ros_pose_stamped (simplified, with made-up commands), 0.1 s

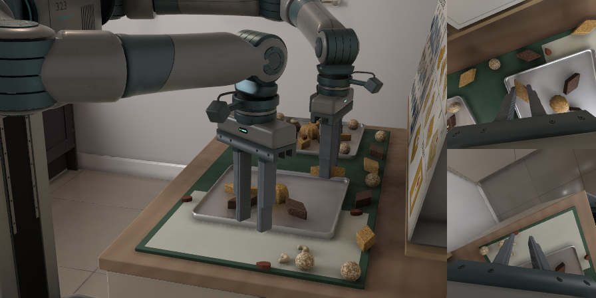R 602 -291 94, 0 0 -100, -85 53 0, 38. L 672 58 53, 0 0 -100, -19 -98 0, 29. Base. Camera 815 -1119 518, -29 90 -34, 95 31 0
right_pose: {position: {x: 0.6020, y: -0.2913, z: 0.0938}, orientation: {x: -0.484, y: 0.875, z: 0.001, w: 0.003}}
right_gripper: {position: 0.0381}
left_pose: {position: {x: 0.6719, y: 0.0577, z: 0.0531}, orientation: {x: -0.995, y: 0.096, z: 0.001, w: 0.001}}
left_gripper: {position: 0.0291}
base: {forward: 0.0000, left: 0.0000, turn_left: 0.000}

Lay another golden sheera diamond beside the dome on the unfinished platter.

right_pose: {position: {x: 0.6020, y: -0.2915, z: 0.0940}, orientation: {x: -0.484, y: 0.875, z: 0.001, w: 0.003}}
left_pose: {position: {x: 0.6612, y: -0.0048, z: 0.0460}, orientation: {x: -0.986, y: 0.169, z: 0.002, w: 0.001}}
left_gripper: {position: 0.0271}
